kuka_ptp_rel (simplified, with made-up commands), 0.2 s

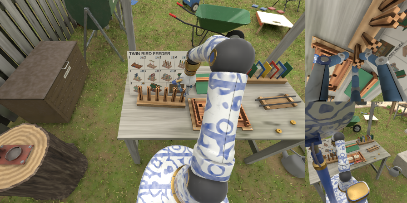R joints 10 38 7 93 -6 49 3, 562 -44 948, 1 0 -100, 100 -6 1, 27, tips 0 -28 147, 17 7 147, -16 6 146. Torso joints 578. Base. Head 0 54. Camera 13 151 1593, 59 0 -81, 0 -100 0

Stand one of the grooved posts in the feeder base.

PTP_REL {A1 0.09, A2 -1.43, A3 0.15, A4 -0.52, A5 0.24, A6 1.93, A7 -0.17}
GRIP(12.4)
